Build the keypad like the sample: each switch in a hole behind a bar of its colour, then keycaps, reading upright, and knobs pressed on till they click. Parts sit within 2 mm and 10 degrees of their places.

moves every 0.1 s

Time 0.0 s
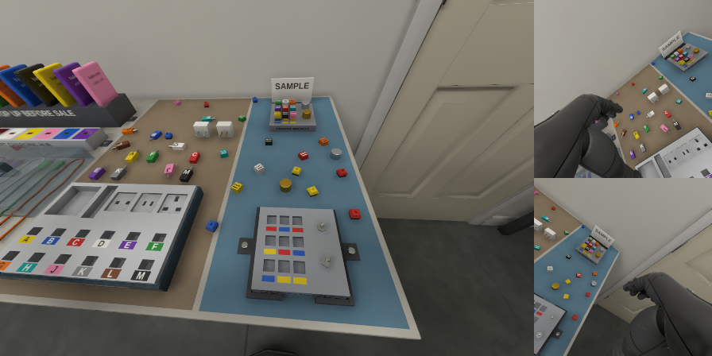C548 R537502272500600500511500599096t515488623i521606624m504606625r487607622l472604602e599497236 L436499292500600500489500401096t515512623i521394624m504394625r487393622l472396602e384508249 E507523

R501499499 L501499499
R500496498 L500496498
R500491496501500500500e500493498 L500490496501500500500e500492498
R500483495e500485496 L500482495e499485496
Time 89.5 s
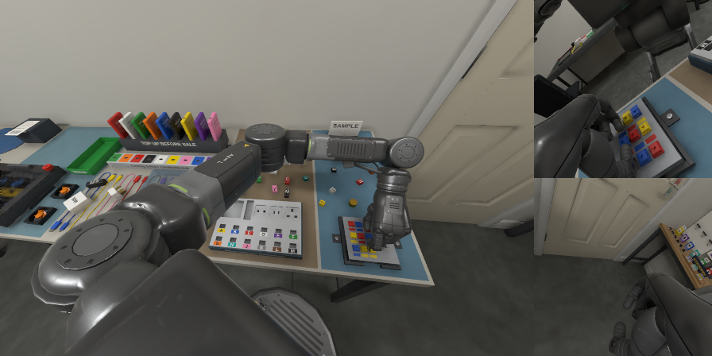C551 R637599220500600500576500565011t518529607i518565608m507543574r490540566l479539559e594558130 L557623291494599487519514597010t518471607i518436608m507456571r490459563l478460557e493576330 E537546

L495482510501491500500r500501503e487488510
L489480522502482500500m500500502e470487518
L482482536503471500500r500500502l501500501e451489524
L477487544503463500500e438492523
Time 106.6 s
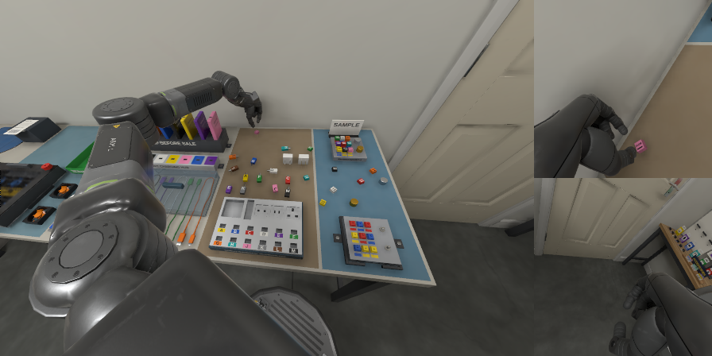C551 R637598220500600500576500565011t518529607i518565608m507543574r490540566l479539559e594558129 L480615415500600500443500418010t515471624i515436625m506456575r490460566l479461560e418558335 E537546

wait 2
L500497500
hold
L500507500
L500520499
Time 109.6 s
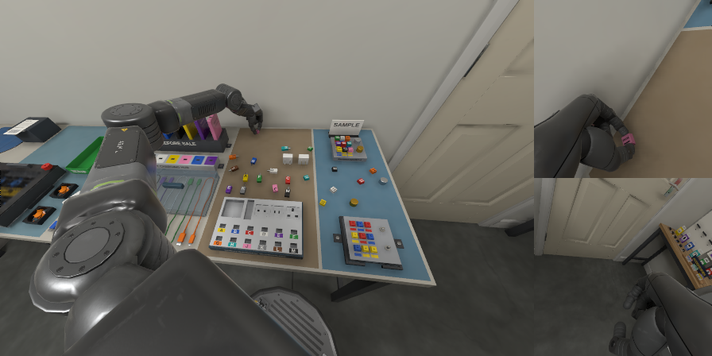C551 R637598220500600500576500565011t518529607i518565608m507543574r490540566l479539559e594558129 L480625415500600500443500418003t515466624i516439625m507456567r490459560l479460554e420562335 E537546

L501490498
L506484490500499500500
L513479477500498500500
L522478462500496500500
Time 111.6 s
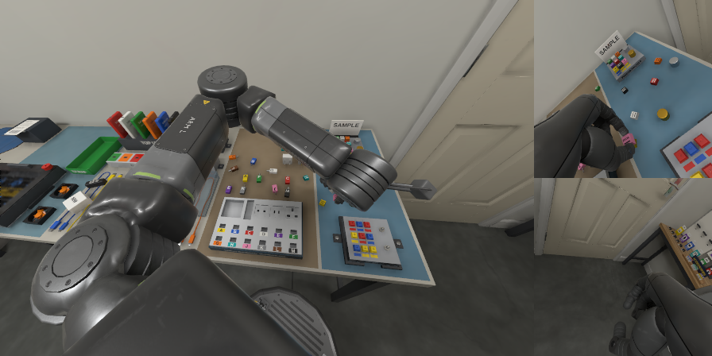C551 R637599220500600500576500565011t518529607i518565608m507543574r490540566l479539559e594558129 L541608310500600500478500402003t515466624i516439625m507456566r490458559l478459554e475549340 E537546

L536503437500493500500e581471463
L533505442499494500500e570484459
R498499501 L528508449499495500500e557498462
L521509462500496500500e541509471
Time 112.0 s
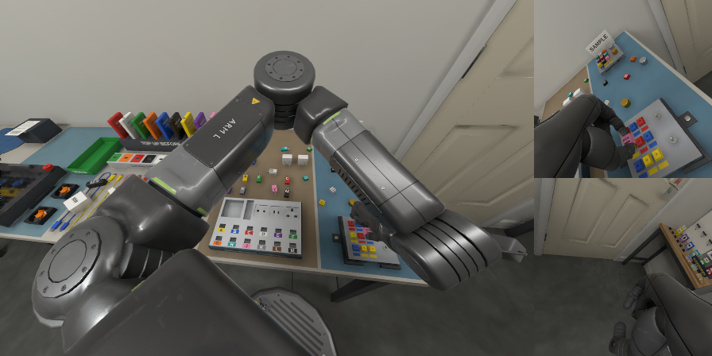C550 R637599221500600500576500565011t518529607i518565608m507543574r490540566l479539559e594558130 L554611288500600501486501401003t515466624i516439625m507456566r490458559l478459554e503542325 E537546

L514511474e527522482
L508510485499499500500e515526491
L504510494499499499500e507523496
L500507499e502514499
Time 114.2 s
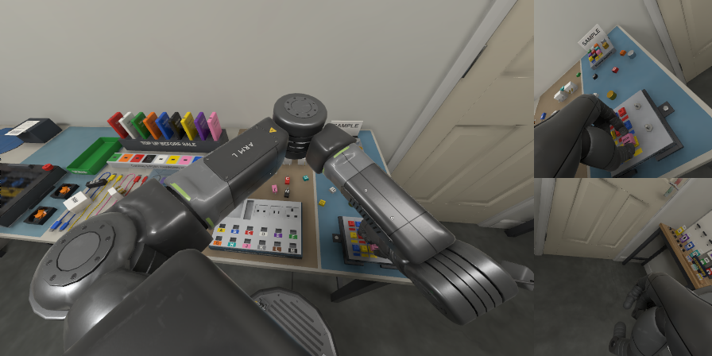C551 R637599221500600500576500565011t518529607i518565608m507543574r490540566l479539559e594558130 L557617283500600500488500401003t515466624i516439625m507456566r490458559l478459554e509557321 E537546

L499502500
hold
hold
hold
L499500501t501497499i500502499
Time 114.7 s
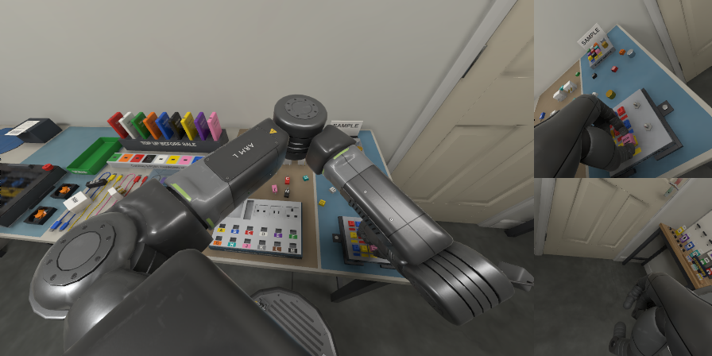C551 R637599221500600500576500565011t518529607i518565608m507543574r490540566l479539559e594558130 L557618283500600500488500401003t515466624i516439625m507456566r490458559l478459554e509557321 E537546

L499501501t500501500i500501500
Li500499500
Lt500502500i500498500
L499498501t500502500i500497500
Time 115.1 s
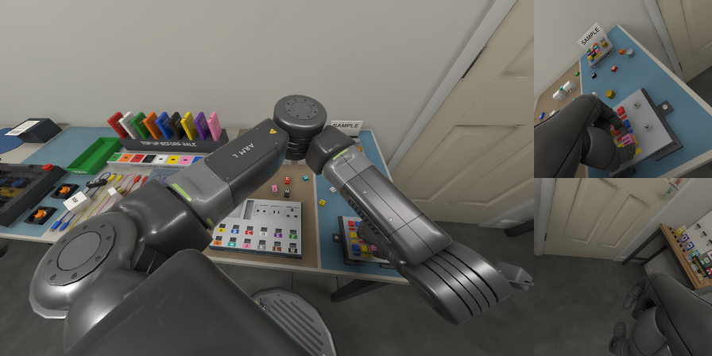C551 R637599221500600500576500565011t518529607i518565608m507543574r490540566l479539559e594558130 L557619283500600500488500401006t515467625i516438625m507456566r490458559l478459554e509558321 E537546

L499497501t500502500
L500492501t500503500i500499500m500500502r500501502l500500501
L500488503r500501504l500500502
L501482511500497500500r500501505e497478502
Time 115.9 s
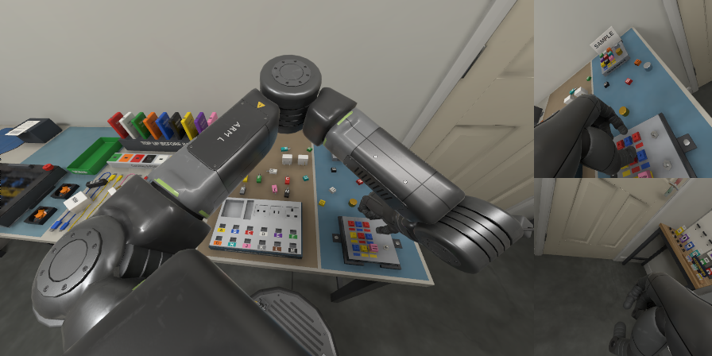C550 R637599221500600500576500565011t518529607i518565608m507543574r490540566l479539559e594558130 L560611295500600500498500400010t515471624i515435625m507456569r490460565l478459556e504541324 E537546

L514503567500483500500m500500502l501502503
L513509567500483500500
L513512564500484499500m499500502r500500501e498513504
L511515557501486499500m499500502e504514500
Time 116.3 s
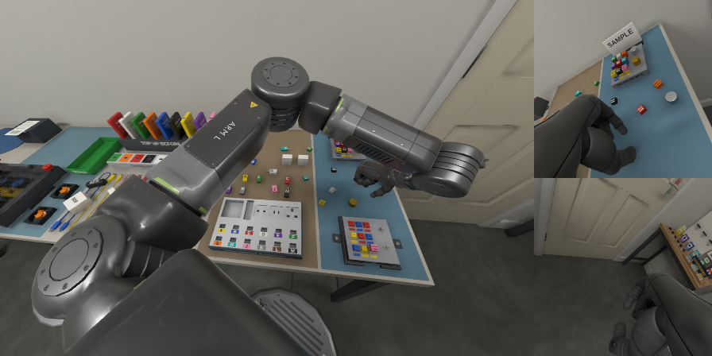C551 R637599220500600500576500565011t518529607i518565608m507543574r490540566l479539559e594558130 L566613324500600499524499403010t515471624i515435625m507456571r490460566l479461560e501545327 E537546

L509517547501488500500m500500502
L506520533501491500500m500500502
L503519520501495499500
L501517508
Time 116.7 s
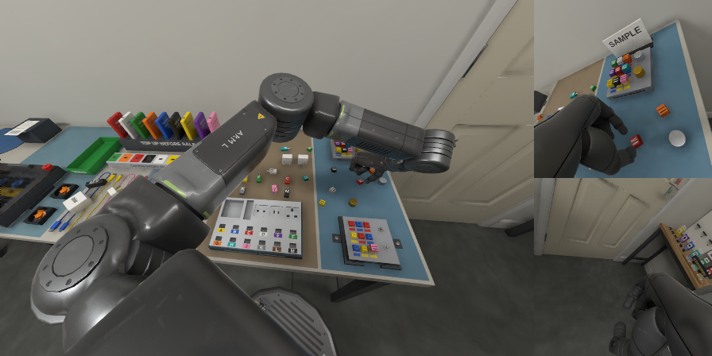C551 R637599220500600500576500565011t518529607i518565608m507543574r490540566l479539559e594558130 L569621339500600500536500407010t515471624i515435625m506457574r490460566l479461560e503551326 E537546

L500513502
L499510499500500500500
L499507499
L499504500
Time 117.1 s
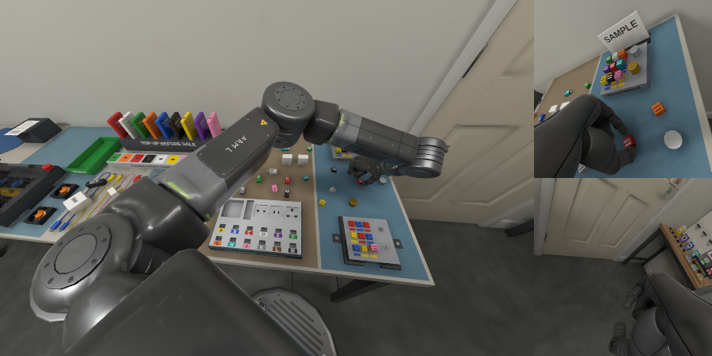C551 R637599220500600500576500565011t518529607i518565608m507543574r490540566l479539559e594558130 L569625340500600500537500407010t515471624i515435625m506457574r490460566l479461560e504554326 E537546

L499501500
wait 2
Lt500495500i501504500
hold
Lt500494500
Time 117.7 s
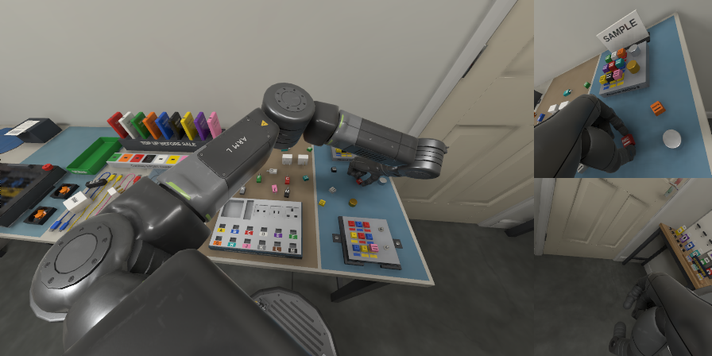C551 R637599220500600500576500565011t518529607i518565608m507543574r490540566l479539559e594558130 L570626340500600500536500407006t515468625i516438625m506457574r490460566l479461560e504554326 E537546

Lt500494500i500504500
Lt500496499i500502500
Lt500495498i500504499m500500499r500500499l500500499
Lt500494498i500505498m500500497r500500497l500500497
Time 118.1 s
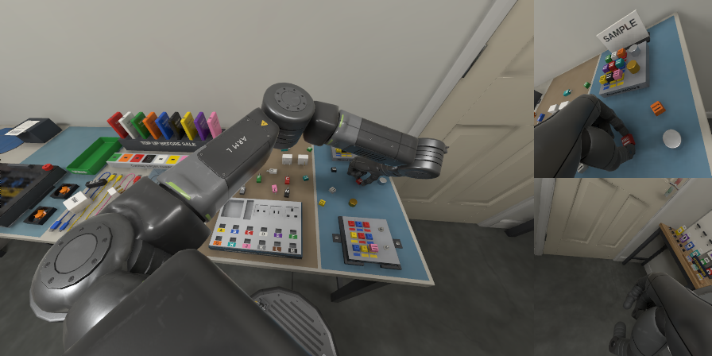C551 R637599220500600500576500565011t518529607i518565608m507543574r490540566l479539559e594558130 L569626340500600500536500407004t515467625i516439625m506457574r490460566l479461559e504554326 E537546

Lt500493498i501507498
Lm500500497r500500497
Lm500500497r500500497l501500497
Lm500500497
hold
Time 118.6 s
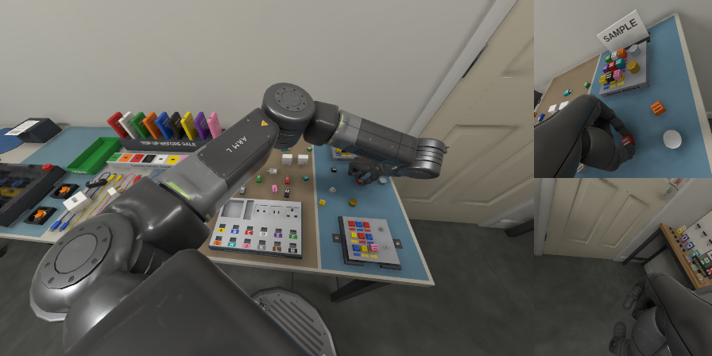C551 R637599220500600500576500565011t518529607i518565608m507543574r490540566l479539559e594558130 L569626340500600500537500407003t515466625i516440625m506456569r491460561l479461555e504554326 E537546

Li501506498m500500497r499499498l500499499
hold
hold
L499499500
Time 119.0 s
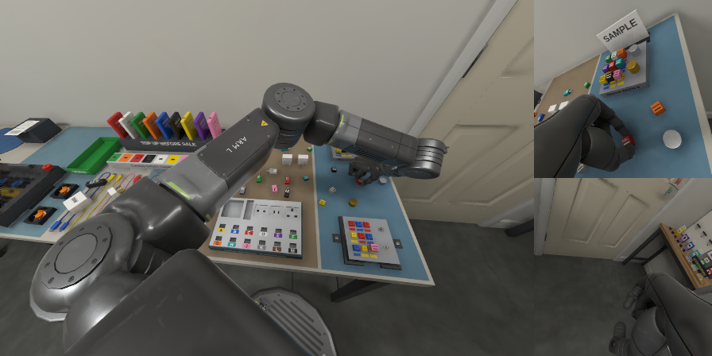C551 R637599220500600500576500565011t518529607i518565608m507543574r490540566l479539559e594558130 L569626340500600500537500407003t515466625i516440625m506456567r490459560l479460554e504554326 E537546

L499498500
L499496500
L498492499
L497487495500501500500
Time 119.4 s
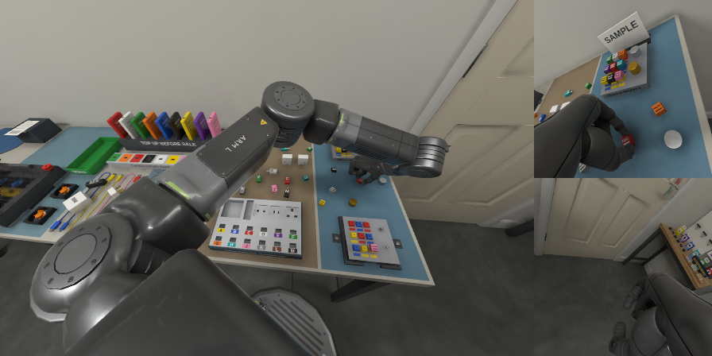C551 R637599220500600500576500565011t518529607i518565608m507543574r490540566l479539559e594558130 L569624340500600500536500407003t515466625i516440625m506456567r490459560l479460554e503554326 E537546

L493480483500505500500
L489475468500509500500
L483474452500514500500
L479477440500517500500
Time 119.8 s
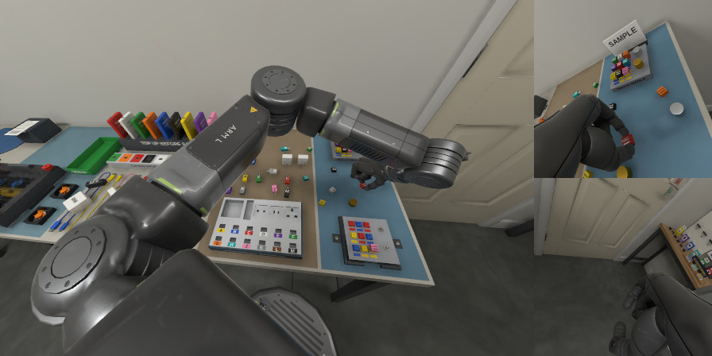C551 R637599220500600500576500565011t518529607i518565608m507543574r490540566l479539559e594558130 L565615325500600500523500403003t515466625i516440625m506456567r490459560l479460554e500548328 E537546

L477481432500520500500e496483500
L477486432499520500500e503485495
L479493438499518500500e508492493
L482500449499514500500e511498492
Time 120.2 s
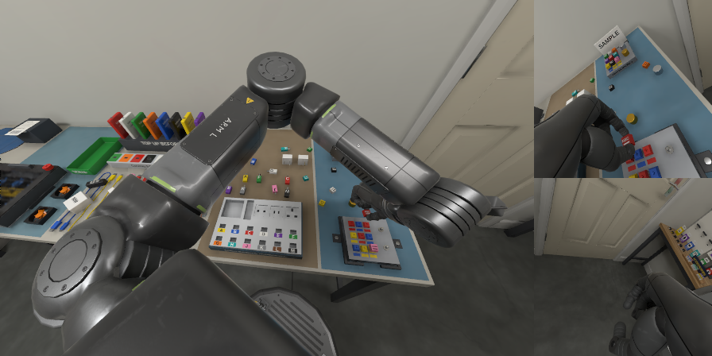C551 R637599220500600500576500565011t518529607i518565608m507543574r490540566l479539559e594558130 L556611300500600500497500400003t515466625i516440625m506456567r490459560l479460554e500542328 E537546

L488506464499510501500
L493509478499507501500
L496510489
L497509496t502493498r500499499l500499499
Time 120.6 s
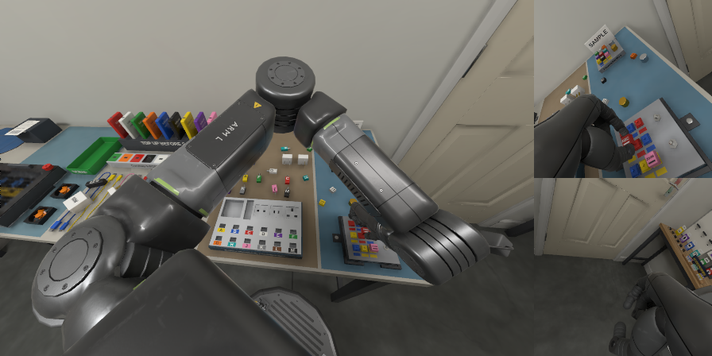C551 R637599220500600500576500565011t518529607i518565608m507543574r490540566l479539559e594558130 L553614292500600500489500401003t515466625i516440625m506456567r490459560l479460554e503544325 E537546

L499506499500500500500
hold
hold
L499499501
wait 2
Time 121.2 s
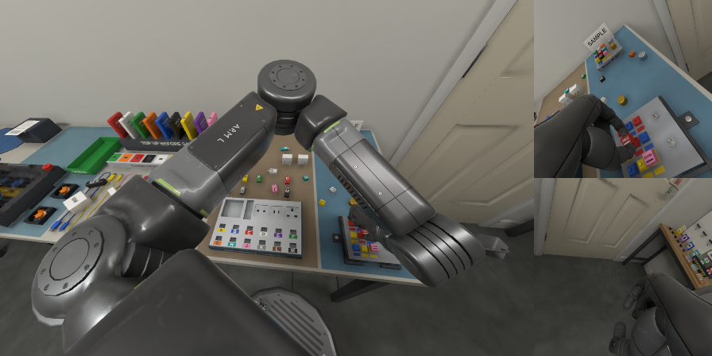C551 R637599220500600500576500565011t518529607i518565608m507543574r490540566l479539559e594558130 L553615292499600500489500401003t516466624i516440625m506456567r490459559l478459553e504545325 E537546

L499500501500501499500
L499501501
L499503501500501500500
L499504500
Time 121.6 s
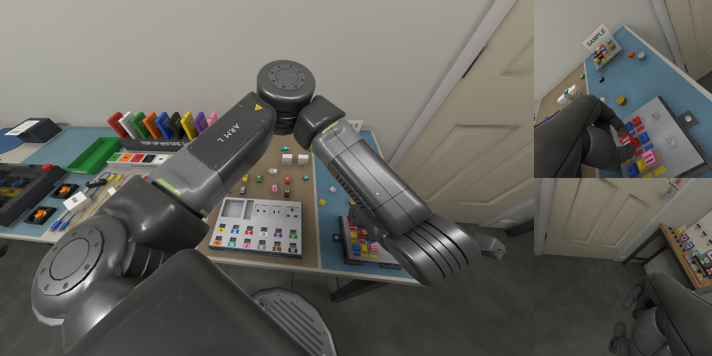C551 R637599220500600500576500565011t518529607i518565608m507543574r490540566l479539559e594558130 L553616292500600500488500401003t516466624i516440625m506456567r490459559l478459553e503545325 E537546

L499504500
L499503500
L499502500
L499501500
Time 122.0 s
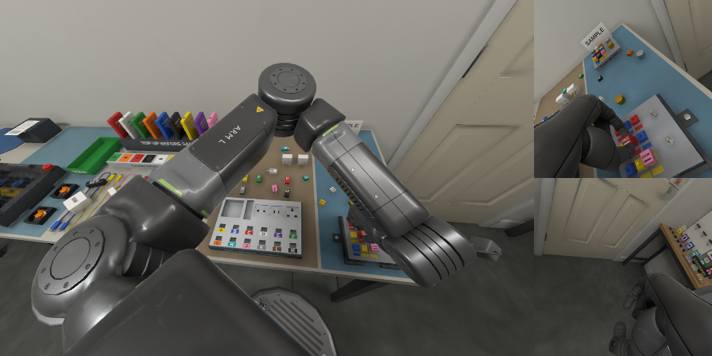C551 R637599220500600500576500565011t518529607i518565608m507543574r490540566l479539559e594558130 L553618292500600500488500401003t516466624i516440625m506456567r490459559l478459553e504546325 E537546

hold
hold
L499501501t500495499i500504499
Lt500498500i500502500
L499501500t500501500i500499500
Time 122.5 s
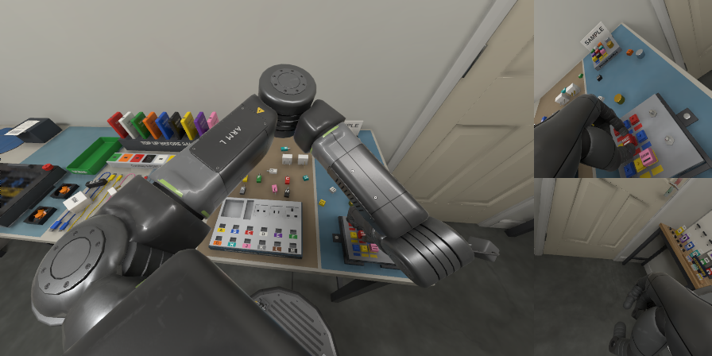C551 R637599220500600500576500565011t518529607i518565608m507543574r490540566l479539559e594558130 L553618292500600500488500401004t516466625i516439625m506456567r490459559l478459553e504547325 E537546

Lt500501500i500499500
L499498501t500502500i500498500
L499496502t500503500i500498500
L499492502i500498500
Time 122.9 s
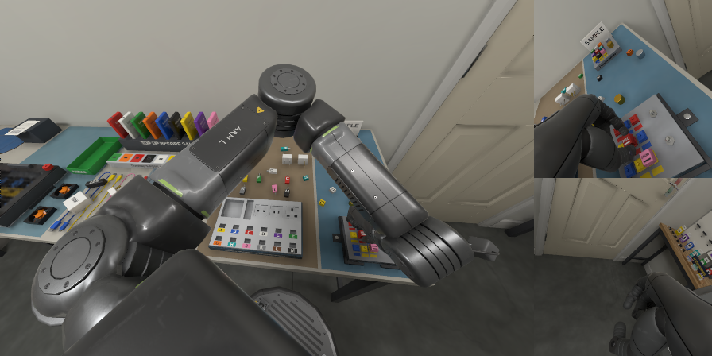C551 R637599220500600500576500565011t518529607i518565608m507543574r490540566l479539559e594558130 L553618292500600500488500401007t516469625i516437626m506456566r490459559l478459553e504546325 E537546

L499488503m500500502r500500502l500500502
L499482513m500501504r500502503l500501504
L498479527m500502504r500502504
L498483547500499500500i499500500m500501504r500502503l500500502e469486517
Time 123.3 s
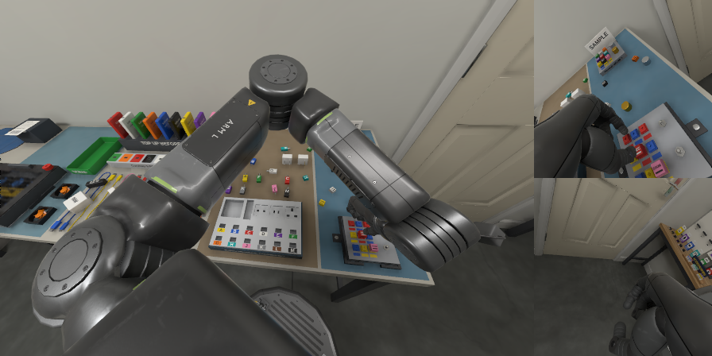C551 R637599220500600500576500565011t518529607i518565608m507543574r490540566l479539559e594558130 L553613295500600500488500401009t515470625i516436626m506457569r490460561l478460556e499543328 E537546

L497491561r500500502l500500502e462490520
L497498569500498499500m500500502r500500502e461495519
L496504570m500499502
L496508571r500500502
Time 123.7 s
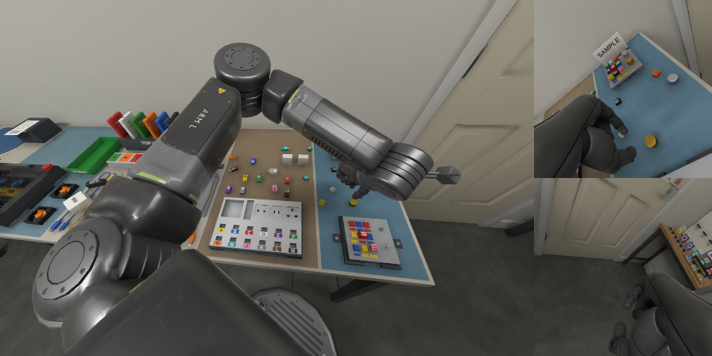C551 R637599220500600500576500565011t518529607i518565608m507543574r490540566l479539559e594558130 L553610323500600500490500401009t515470625i515435626m507458572r490461565l478460558e484540336 E537546

L496511569500499500500r500499501l501501501
L496515563501498500500m500499501r500499501
L497518553e488511505
L498520539e494511503
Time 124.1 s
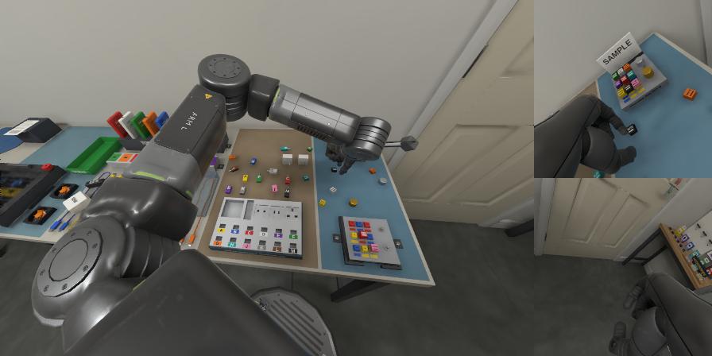C551 R637599220500600500576500565011t518529607i518565608m507543574r490540566l479539559e594558129 L552616348500600500491500400009t516470625i515435626m507457574r490460566l479461559e475545339 E537546

L499520525e500509501
L499518511e501511501
L499515503e503509500
L499511500
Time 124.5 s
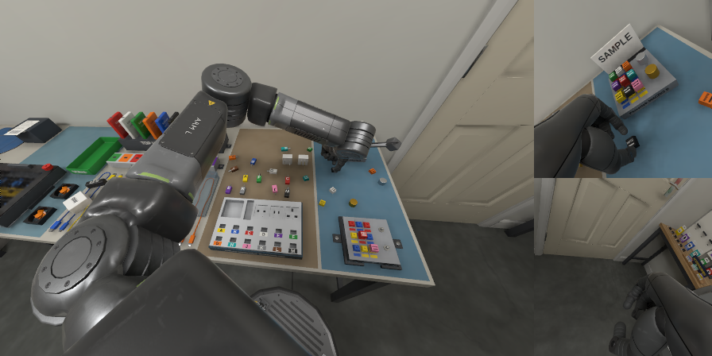C551 R637599220500600500576500565011t518529607i518565608m507543574r490540566l479539559e594558129 L551624355500600500491500400009t515470625i515436626m507456574r490460566l479461559e475549340 E537546

L500507500
hold
hold
Lt499501500
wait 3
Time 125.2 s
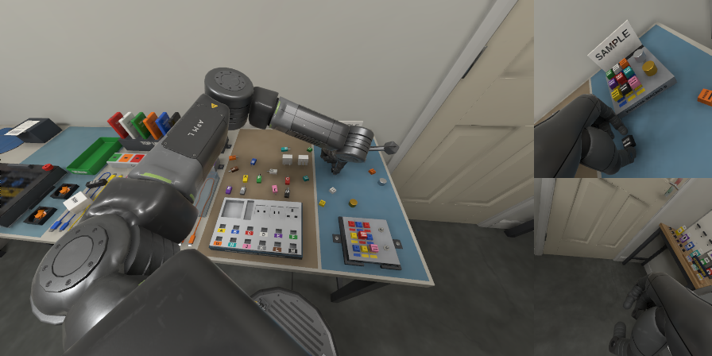C551 R637599220500600500576500565011t518529607i518565608m507543574r490540566l479539559e594558130 L552626355500600500492500400010t515471625i515436626m507456574r490460566l479461559e475551340 E537546

Lt500496500i500504500
Lt500494500i501506500
Lt500494500
Lt500494500i501507500
Lt501496499i501505499
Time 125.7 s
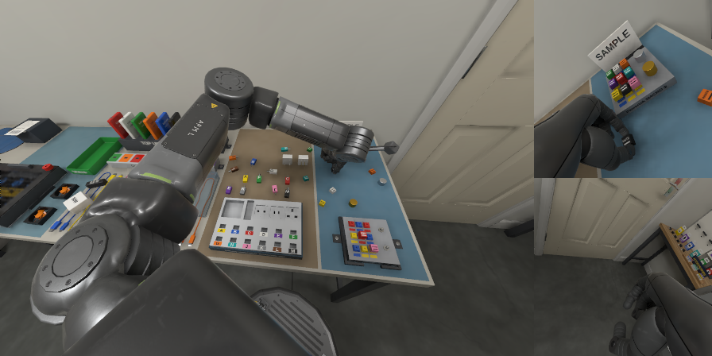C551 R637599220500600500576500565011t518529607i518565608m507543574r490540566l479539559e594558130 L552626355500600500492500400004t515467625i515439626m507456574r490460566l479461559e475551340 E537546

Lt501493497i501508497m500500497r500500497l500500498
hold
Li501506498m500500497r500500497l501500497
Lm500500497r500500497
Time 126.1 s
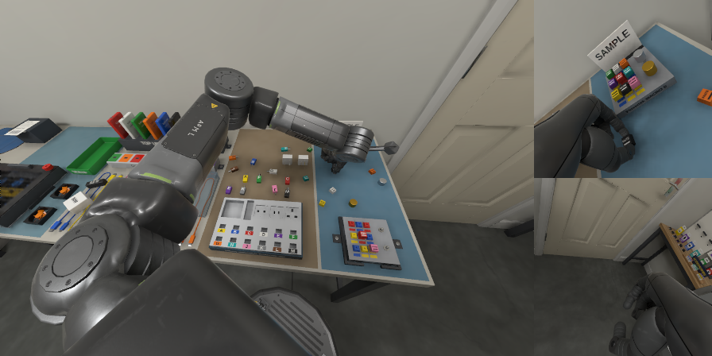C551 R637599220500600500576500565011t518529607i518565608m507543574r490540566l479539559e594558130 L552626355500600500491500400004t515467624i516440626m507456571r490460563l479461557e475551340 E537546

Lm500500497r500500497l501500498
hold
L499500500m500500497r500499498l500499498
hold
hold
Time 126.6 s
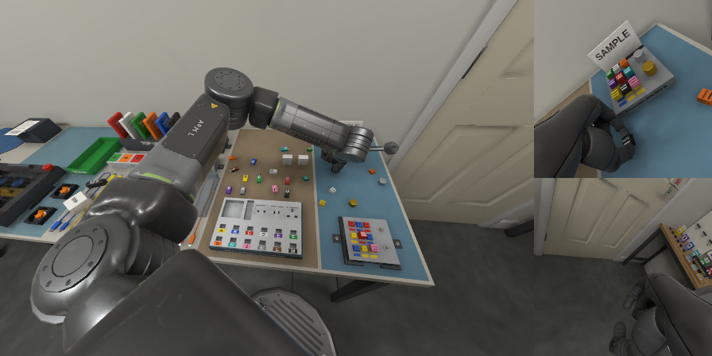C551 R637599220500600500576500565011t518529607i518565608m507543574r490540566l479539559e594558130 L552626355500600500491500400004t515466624i516440626m507456567r490459560l479460554e475551340 E537546

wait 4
L499499500
L499497499
L499493499
L499488497
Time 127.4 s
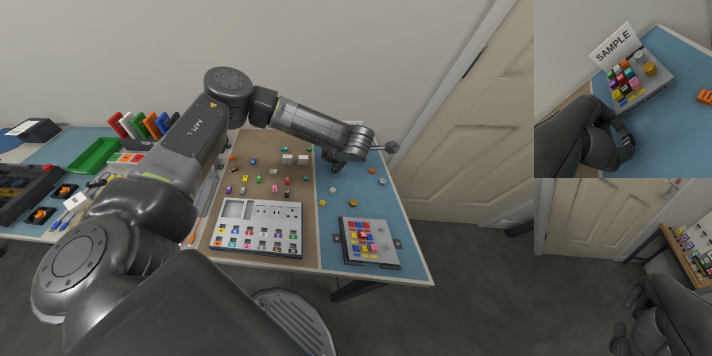C551 R637599220500600500576500565011t518529607i518565608m507543574r490540566l479539559e594558130 L552624354500600500491500400003t515466624i516440626m507456567r490459560l479460554e475550340 E537546

L499481487
L499477473
L500475455e508484496
L501476442e516483493
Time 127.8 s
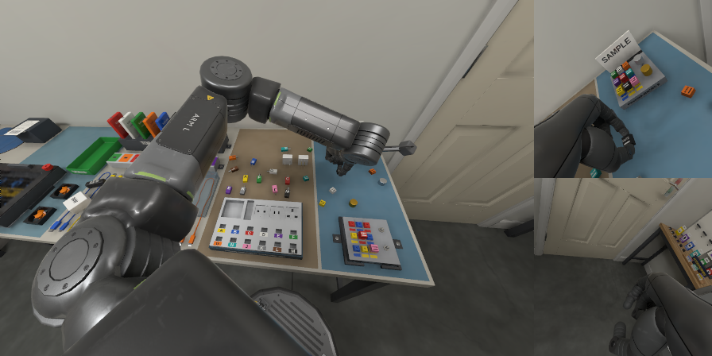C551 R637599220500600500576500565011t518529607i518565608m507543574r490540566l479539559e594558129 L552616341500600500491500400003t515466624i516440626m507456567r490459560l479460554e476545339 E537546

L501480435e524486490
L500484433e527491489
L500489432e532492486
L500491433
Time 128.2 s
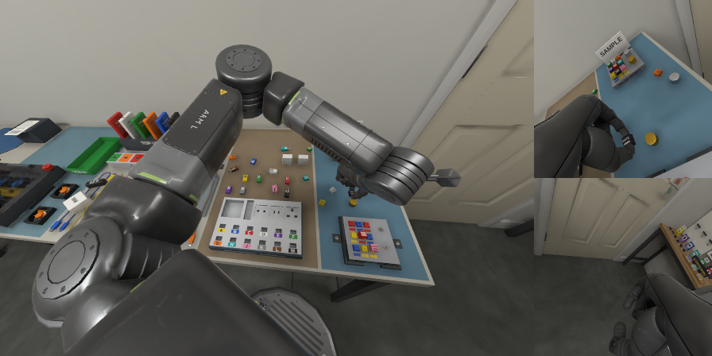C551 R637599220500600500576500565011t518529607i518565608m507543574r490540566l479539559e594558130 L552610315501600501491501400003t515466624i516440626m507456567r490459560l479460554e486541335 E537546

L500495432
L500499433499501501500e543502475
L500504444e538498474
L500507456e531499477
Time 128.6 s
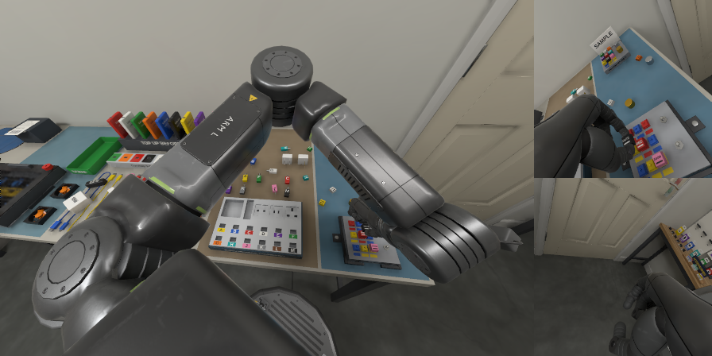C551 R637599220500600500576500565011t518529607i518565608m507543574r490540566l479539559e594558130 L552610290500600501491501400003t515466624i516440626m507456567r490459560l479460554e502540325 E537546

L499510471e522505483
L499512482e514516492
L499511492t501495499i501507498r499499499l500500499e507520498
L499509498e503519501
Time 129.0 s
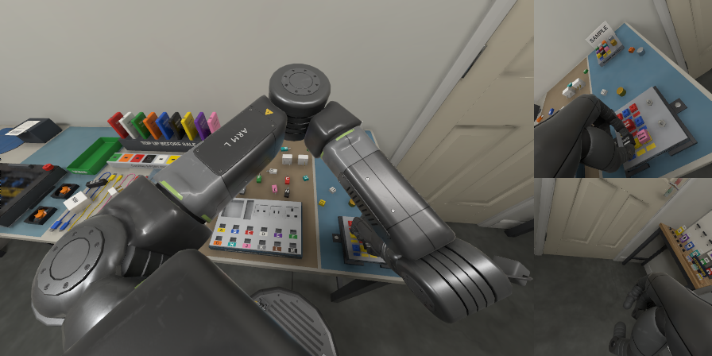C551 R637599221500600500576500565011t518529607i518565608m507543574r490540566l479539559e594558130 L552615284500600500491500400004t515467624i516440626m507456567r490459559l479460554e508545321 E537546

L500504501
hold
L499500500
hold
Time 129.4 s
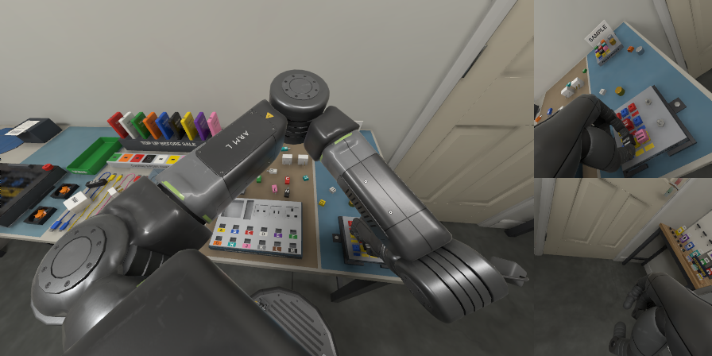C551 R637599221500600500576500565011t518529607i518565608m507543574r490540566l479539559e594558130 L552616284500600500491500400004t515467624i516440626m507456567r490458559l478460553e509547321 E537546

hold
L499500501500501499500
L500501502500502500500e500493499
L499502502500502500500e500492499
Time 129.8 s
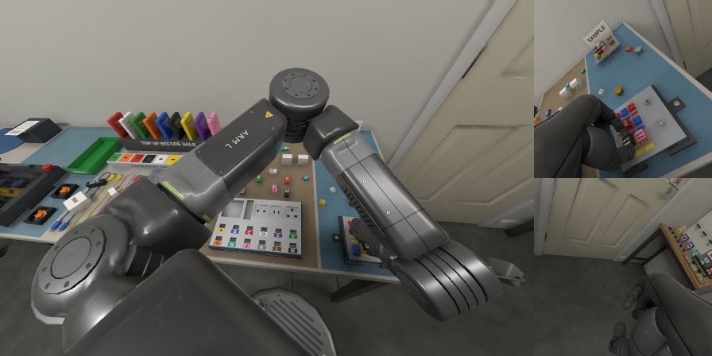C551 R637599221500600500576500565011t518529607i518565608m507543574r490540566l479539559e594558130 L552616284500600500489500401004t515467624i516440626m507456567r490458559l478460553e508547322 E537546

L499503501
L499504500
L500504500
L500503500e502507499
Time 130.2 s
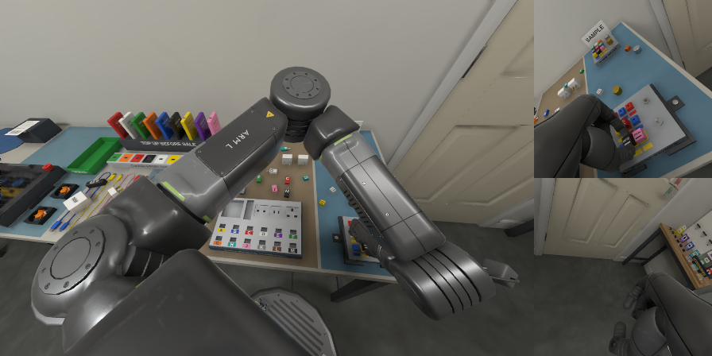C551 R637599221500600500576500565011t518529607i518565608m507543574r490540566l479539559e594558130 L552618284500600500488500401004t515467624i516440626m507456567r490458559l478460553e509546321 E537546

L499502500e500510502
L499501501
hold
hold
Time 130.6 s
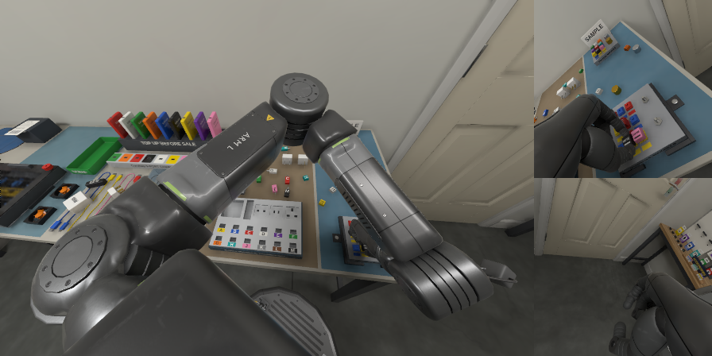C551 R637599220500600500576500565011t518529607i518565608m507543574r490540566l479539559e594558130 L552618284500600500488500401004t515467624i516440626m507456567r490458559l478460553e508549322 E537546

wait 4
L499498501
hold
hold
hold
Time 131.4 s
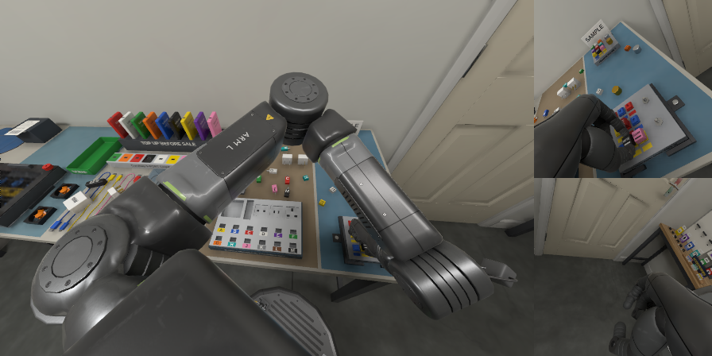C551 R637599220500600500576500565011t518529607i518565608m507543574r490540566l479539559e594558130 L552618284500600500488500401004t515467624i516440626m507456567r490458559l478460553e508549322 E537546

L499501500t501495499i500505499
Lt500498500i500502500
L499501500t500501500i500499500
Li500499500
L499499500t500502500i500498500
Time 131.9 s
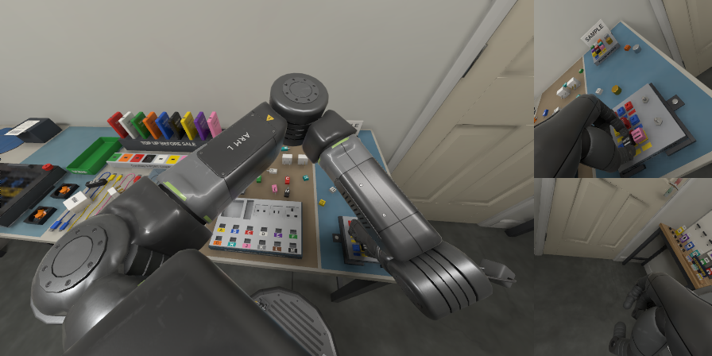C551 R637599220500600500576500565011t518529607i518565608m507543574r490540566l479539559e594558130 L552618284500600500488500401006t515468625i516439626m507456567r490458559l478460553e508549322 E537546

L499497501t500503500i500497500
L499492501t500504500i500496500e500492499
L499487502t500502500m500500502r500500502l500500502e499483498
L498478509500498500500m500499503r500501504l501502503e493473501
